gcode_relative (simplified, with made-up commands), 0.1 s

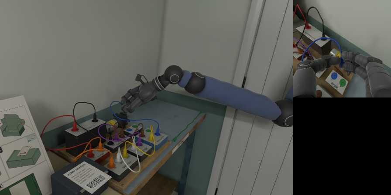R 949 -241 970, 77 -2 -64, 13 -97 19, 3, tips 0 -16 158, 15 7 160, -15 12 159. Base. Camera 743 553 1304, 12 -94 -33, -98 -16 8

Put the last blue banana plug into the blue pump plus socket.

G91 G1 X-4.4 Y-1.4 Z-14.7 A2.3 B-1.9 C-3.0 S0.0
